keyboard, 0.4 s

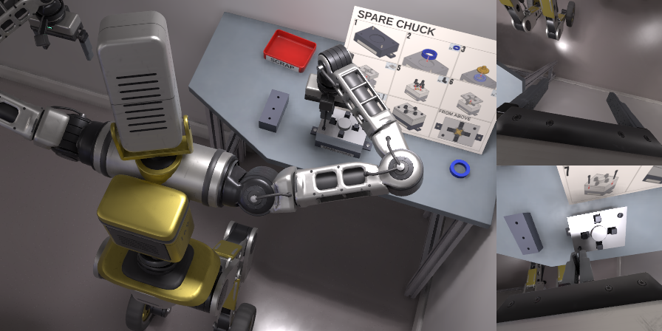R 167 1273 826, 0 100 -1, 96 0 -28, 4. L -475 1174 961, 0 100 0, -95 0 31, 110. Base. Camera 1408, -2 88 47, 100 2 0

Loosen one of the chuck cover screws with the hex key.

R> a5 s2 q51 x4
